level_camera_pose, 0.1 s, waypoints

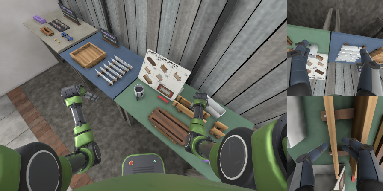R 428 924 455, 0 100 0, -65 0 -76, 34, tips 0 -27 145, 12 24 147, -12 24 147. L -397 757 470, 25 91 34, -81 0 59, 126, tips 0 75 145, 12 -74 147, -12 -74 147. Base. Camera 1824, 0 86 51, 100 0 0
R607731364500600500435500424034t500500500i500500500m500500500 L401689367525591534419500559126t500500500i500500500m500500500 B500500500

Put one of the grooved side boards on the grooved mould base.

R607735364500600500434500425021t500506500i500492500m500492500 L401689367525591534419500558126
